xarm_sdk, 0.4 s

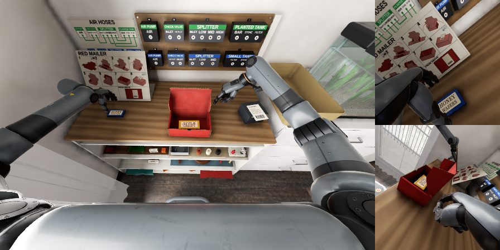R 641 -221 915, -1 0 -100, 9 100 0, 0, tips 35 77 95, 30 110 121, 6 40 65, -13 38 59. L 638 449 894, -1 0 -100, -100 2 1, 85, tips 17 4 123, 28 -97 125, 6 -98 124, -17 -97 121. Base. Head 0 55. Camera 122 0 1424, 57 0 -82, 0 -100 0
right.set_servo_cartesian([640.6, -220.9, 915.4, -179.7, -0.3, 174.7])
right.set_gripper_position(0)
right.move_thumb(35.1, 76.9, 94.6)
right.move_index(29.5, 109.9, 120.7)
right.move_middle(5.6, 40.2, 64.8)
right.move_ring(-13.0, 37.6, 59.4)
left.set_servo_cartesian([637.7, 448.7, 893.9, 179.4, -0.3, -91.4])
left.set_gripper_position(753)
left.move_thumb(16.7, 4.0, 123.4)
left.move_index(28.2, -97.4, 124.5)
left.move_middle(5.6, -97.6, 124.0)
left.move_ring(-17.1, -97.4, 120.7)
base.move(0.0, 0.0, 0.0)
head.move(-0.1, 55.0)

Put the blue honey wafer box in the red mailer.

right.set_servo_cartesian([640.7, -220.8, 915.4, -179.7, -0.3, 174.7])
right.move_thumb(35.6, 77.2, 94.4)
right.move_index(29.6, 109.5, 120.6)
right.move_middle(5.6, 40.1, 64.5)
right.move_ring(-13.5, 37.7, 59.6)
left.set_servo_cartesian([642.7, 453.2, 835.8, 179.4, -0.3, -92.8])
left.set_gripper_position(737)
left.move_thumb(16.8, 3.7, 123.4)
left.move_index(28.2, -96.4, 124.5)
left.move_middle(5.6, -96.6, 124.0)
left.move_ring(-17.4, -97.0, 120.7)
